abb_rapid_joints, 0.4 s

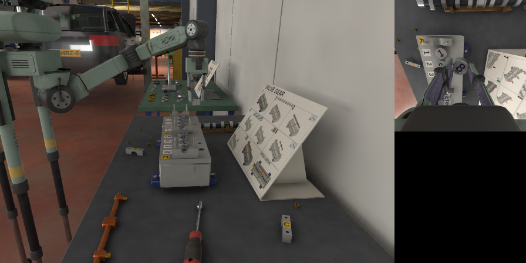R joints -39 113 78 78 70 106 46, 772 -31 211, 0 0 -100, 100 1 0, 33. Torso joints 602. Base. Camera 681 -1053 418, 9 94 -33, 100 -9 2
MoveAbsJ [-39.5,112.8,77.7,78.0,69.6,105.9,45.7], vmax, fine, tool0;
g_MoveTo 33.2;
Set_torso [602.0];
Set_base [0.0,0.0,0.0];

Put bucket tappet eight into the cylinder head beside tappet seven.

MoveAbsJ [-28.0,115.0,78.8,77.3,67.2,105.3,34.7], vmax, fine, tool0;
g_MoveTo 27.4;
Set_base [0.1,-0.2,0.0];
